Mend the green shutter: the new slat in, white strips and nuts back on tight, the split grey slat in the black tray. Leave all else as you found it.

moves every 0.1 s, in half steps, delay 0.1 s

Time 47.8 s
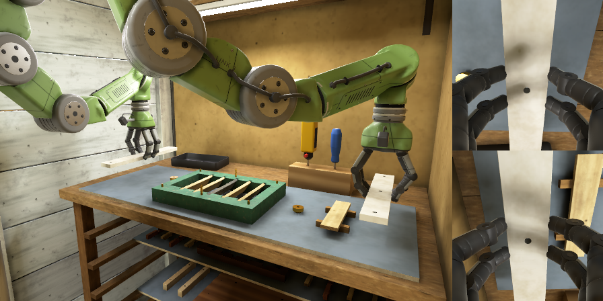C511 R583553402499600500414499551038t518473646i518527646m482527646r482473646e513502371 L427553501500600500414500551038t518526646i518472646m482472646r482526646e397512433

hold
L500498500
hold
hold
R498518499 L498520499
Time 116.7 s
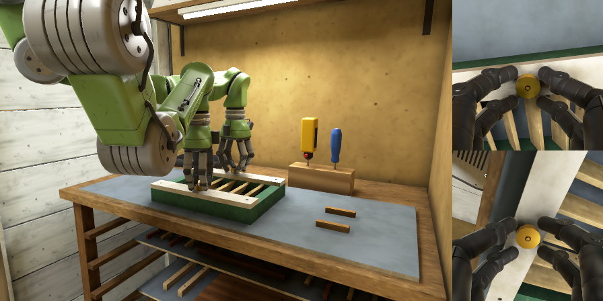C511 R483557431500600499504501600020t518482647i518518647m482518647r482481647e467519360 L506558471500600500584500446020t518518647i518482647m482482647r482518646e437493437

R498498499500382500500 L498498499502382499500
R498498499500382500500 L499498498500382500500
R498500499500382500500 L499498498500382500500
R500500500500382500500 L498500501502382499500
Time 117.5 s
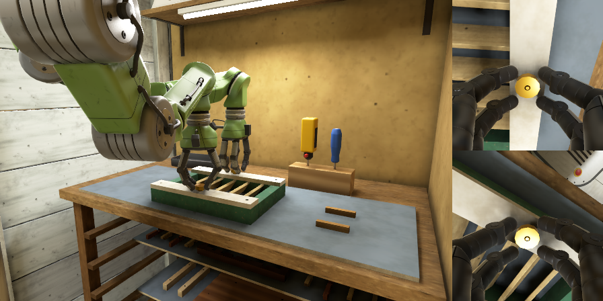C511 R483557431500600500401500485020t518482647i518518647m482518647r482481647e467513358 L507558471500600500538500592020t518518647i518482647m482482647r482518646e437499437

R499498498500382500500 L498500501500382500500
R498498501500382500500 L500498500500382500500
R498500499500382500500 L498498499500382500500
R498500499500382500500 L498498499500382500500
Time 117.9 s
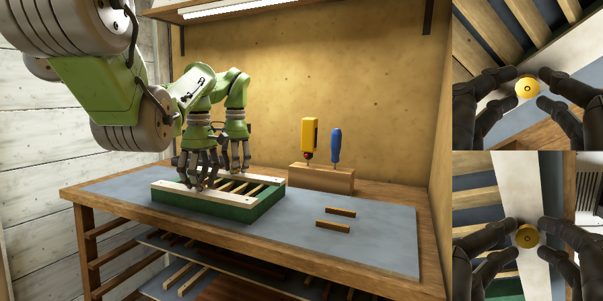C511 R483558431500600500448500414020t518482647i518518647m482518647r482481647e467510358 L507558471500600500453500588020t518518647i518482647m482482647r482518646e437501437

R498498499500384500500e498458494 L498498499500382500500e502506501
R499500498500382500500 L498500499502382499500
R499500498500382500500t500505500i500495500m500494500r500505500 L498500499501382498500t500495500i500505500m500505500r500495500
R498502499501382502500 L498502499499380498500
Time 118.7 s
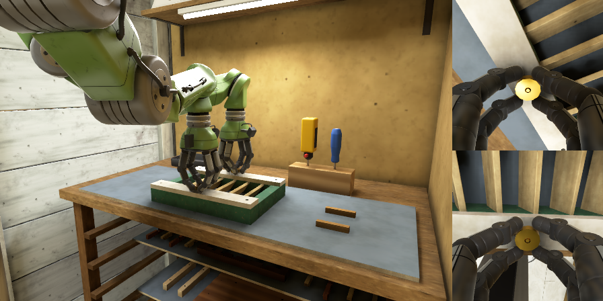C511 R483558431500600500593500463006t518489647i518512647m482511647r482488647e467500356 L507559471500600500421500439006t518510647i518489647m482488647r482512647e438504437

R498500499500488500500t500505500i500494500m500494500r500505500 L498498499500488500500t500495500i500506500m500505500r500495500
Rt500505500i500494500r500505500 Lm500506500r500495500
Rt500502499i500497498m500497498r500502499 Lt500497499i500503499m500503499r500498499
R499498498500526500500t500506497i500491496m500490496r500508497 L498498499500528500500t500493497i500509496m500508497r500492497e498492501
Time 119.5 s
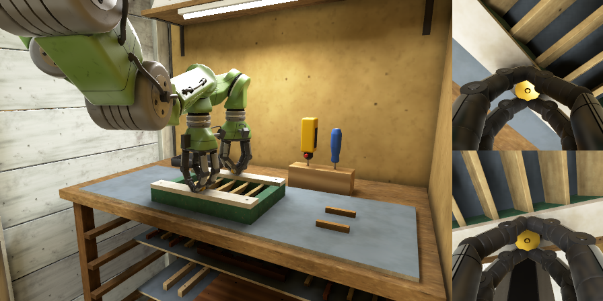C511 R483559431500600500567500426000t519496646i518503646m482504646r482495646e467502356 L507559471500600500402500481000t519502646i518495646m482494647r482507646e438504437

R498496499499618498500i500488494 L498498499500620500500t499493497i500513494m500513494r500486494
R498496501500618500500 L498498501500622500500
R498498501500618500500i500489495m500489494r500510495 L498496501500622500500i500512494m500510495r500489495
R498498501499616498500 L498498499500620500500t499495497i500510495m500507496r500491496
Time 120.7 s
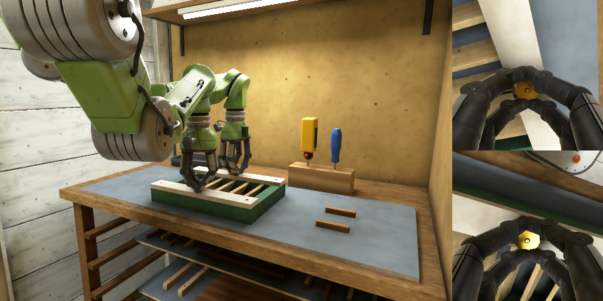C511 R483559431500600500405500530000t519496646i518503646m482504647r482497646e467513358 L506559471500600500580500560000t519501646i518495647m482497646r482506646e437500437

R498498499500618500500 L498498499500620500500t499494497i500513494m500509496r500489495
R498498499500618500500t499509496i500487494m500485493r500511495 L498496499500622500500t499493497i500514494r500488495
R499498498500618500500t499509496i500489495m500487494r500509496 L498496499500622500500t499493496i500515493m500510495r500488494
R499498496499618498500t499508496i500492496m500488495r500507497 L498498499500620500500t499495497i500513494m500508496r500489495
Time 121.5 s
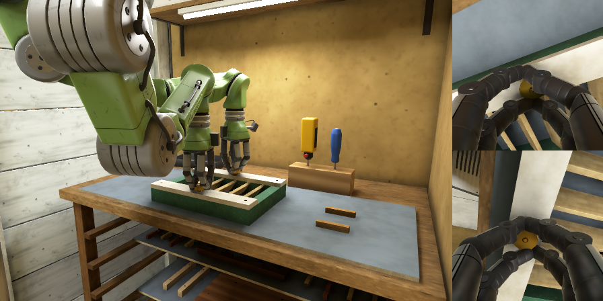C511 R483558432500600500533500595000t519494647i518501646m482509648r482500644e467520360 L506558471500600500555500416000t520499645i518490649m482501644r482508647e437495437

Rt499509496i500493496m500484493r500505497 Lt498497499i500517493m500504498r500486494
Ri500494496m500485493r500504498 Lt498498499i500516493r500486494
Lm500503498r500487494
R499500498500488500500t499507497i500496497m500487494r500502499 L499500498500486500500t499500499i500514494m500501499r500489495
R499500498500464500500t499499499i500505500m500496497r500494501 L498500499500462500500t499508501i500505496m500492501r500497497
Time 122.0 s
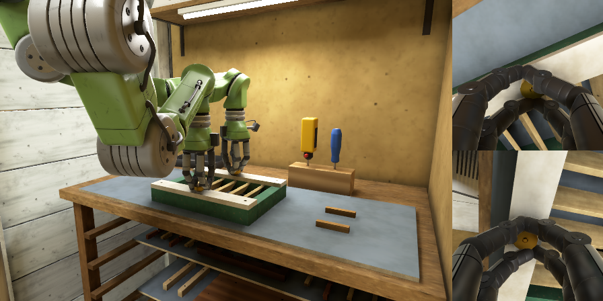C511 R483558432500600500534500594000t519494647i518501645m482509648r482500644e467520360 L506558471500600500553500415000t520500645i518490649m482501644r482509648e437495437

R499500496500446500500t499490499i500515501m500507498r500485502 L498500501500446500500t499516502i500494498m500483502r500507499
R499500496500440500500t499486500i500517501m500510499r500482502 L500500500500442500500t499517502i500490499m500481503r500511500
R499500498500438500500t499486500i500516501r500481502 L502500499502440499500t498517502i500490500m500485502r500512500
R497502497500438500500t499490500i500508500m500506500r500482502 L502500499502440499500t498514502r500512501
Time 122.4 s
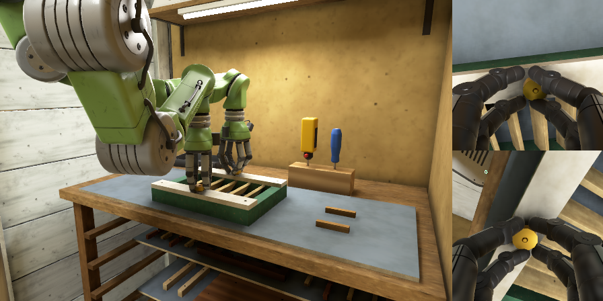C511 R483558432500600500500500600009t519487646i518512646m482514647r482492644e467519360 L506559471500600500579500438008t520511645i518487646m482488646r482511646e437496437

R499500498500438500500t500497500i500503500r500493501 L504498499500438500500t499509501i500496500r500513502
R500500500500440500500t500501500r500500501 L504500499500438500500t499506501r500514502
R502500499500454500500t500501500i500501500m500502500r500502500 L504500501500452500500t499505500i500497500m500497500r500515502
R500500500500478500500 L501500502500476500500t499503500m500498500r500511501
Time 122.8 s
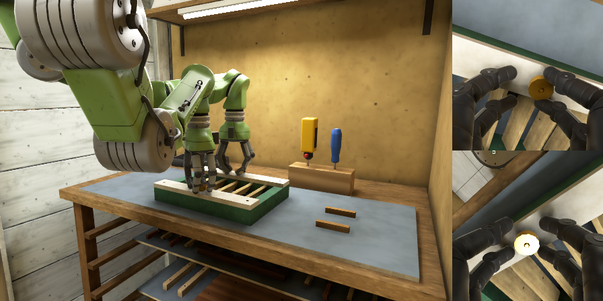C511 R483559431500600500456500590025t518479646i518520646m482519647r482477647e467518359 L506559470500600500598500479028t518524647i518481647m482481647r482519646e437498437

R498490501500494500500 L498490501t500501500i500501500m500501500r500504501
R496474499 L498472499t501494499i500507498m500507498r500492499
R498456499t500494500i500506500m500507500r500494500 L498454499t501495499i500505499m500505499r500492499
R498444499t500489500i500512500m500512500r500489500 L495440497t501501500i500496500m500496500r500499499
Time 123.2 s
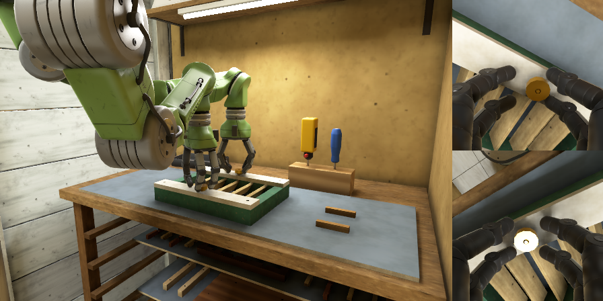C511 R483557431500600500447500585026t518479646i518521646m482521647r482479646e467516359 L507556471500600500599500490028t518525647i518481646m482481646r482526647e437497437

R516442498500488500500t500489500m500511500r500489500 L477438498500488500500t500509500i500486501m500486501r500509500
R548448495500468500500 L442450500500466500500t500510501i500484501m500484501r500512501
R576464491500450500500 L413468499500448500500
R590480489499440498500 L398484499500440500500t500503500
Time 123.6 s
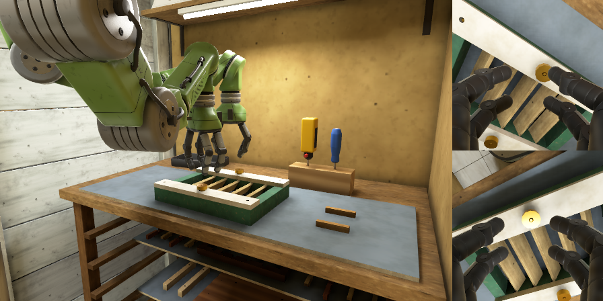C511 R488545431500600500438500578048t518468646i518532646m482532647r482468647e468509361 L501545471500600500600500501041t518530646i518473646m482473647r482529646e433496436

R597490490499436498500 L392494501498436501500
R601494491499434498500 L390498501499434502500
R603494490501434498500 L392498501499434502500
R601494491501436498500 L394498498499436502500
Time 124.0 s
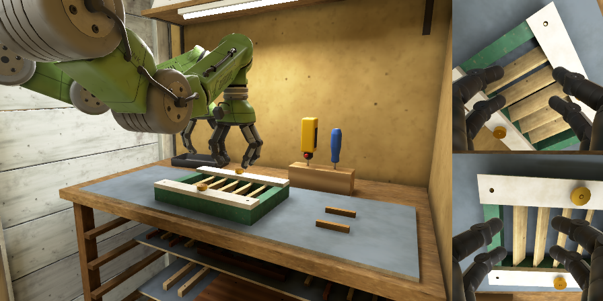C511 R508542429500600500410500543050t518467646i518533646m482533647r482467647e473503365 L479542471501600500589499545049t518533646i518467646m482467647r482533647e416502431

R589494490501444498500 L406498499499444502500
R568496491499454498500 L425498498499454502500
R543496496499470498500 L450498499499470502500
R518498499 L477500500
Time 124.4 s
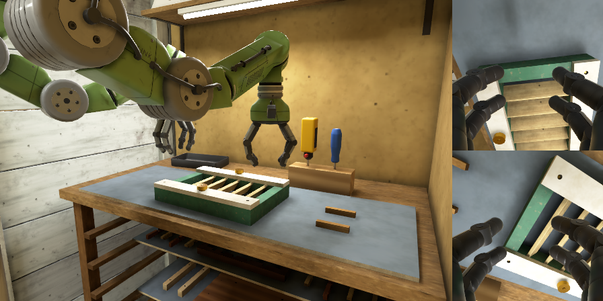C511 R527541427499600500400499502050t518467646i518533646m482533647r482467647e480499369 L460541471501600500564499577050t518533646i518467646m482467647r482533647e403505425

R504500499501498498500 L494502500499496502500
hold
hold
hold
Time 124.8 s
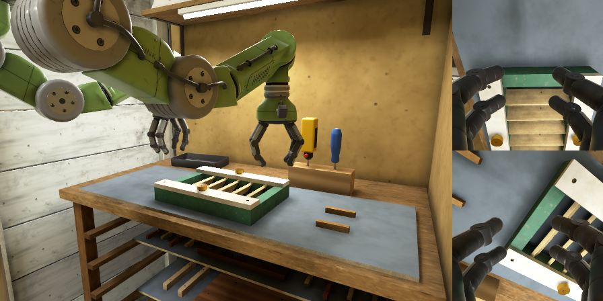C511 R530541427500600500400500497050t518467646i518533646m482533647r482467647e481499370 L457542471500600499559500581050t518533646i518467646m482467647r482533647e401504424

hold
hold
L498498499
hold
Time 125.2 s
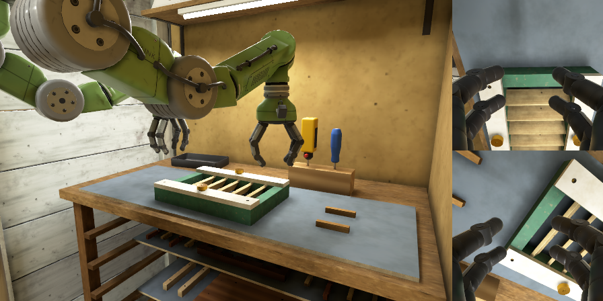C511 R530541427500600500400500497050t518467646i518533646m482533647r482467647e481499370 L457542471500600499559500581050t518533646i518467646m482467647r482533647e401504424

hold
hold
hold
hold
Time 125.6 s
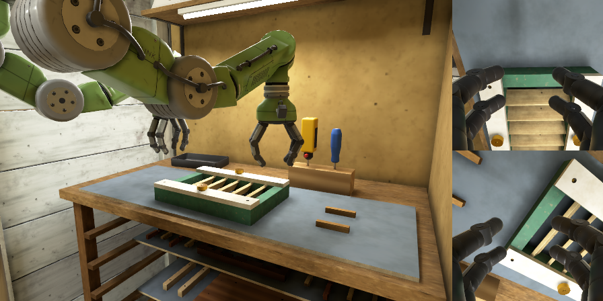C511 R530541427500600500400500497050t518467646i518533646m482533647r482467647e481499370 L457541471500600499559500581050t518533646i518467646m482467647r482533647e401504424

done
